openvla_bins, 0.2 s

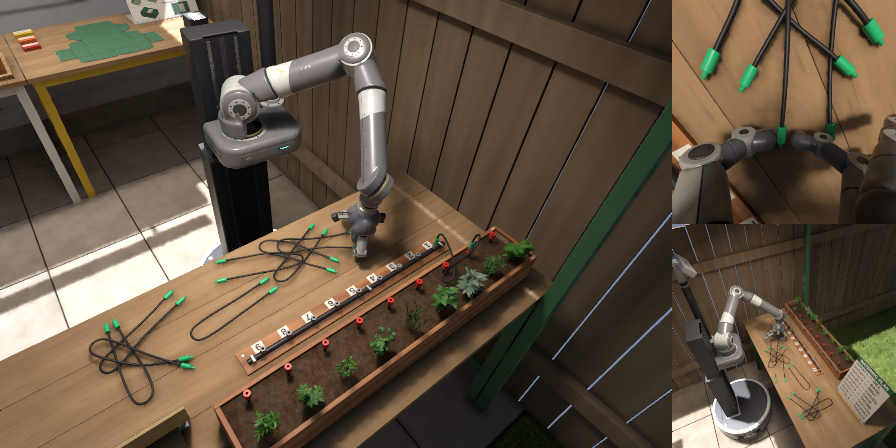R 61 67 1398, -17 64 74, -11 -76 64, 18, tips 0 -22 157, 30 125 157, 0 19 159, -30 121 160. Base. Camera 1873, 4 -71 -70

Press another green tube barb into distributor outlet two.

128 134 133 128 128 129 21 128 129 128 128 128 127 128 127 129 128 128 128 128 128 128
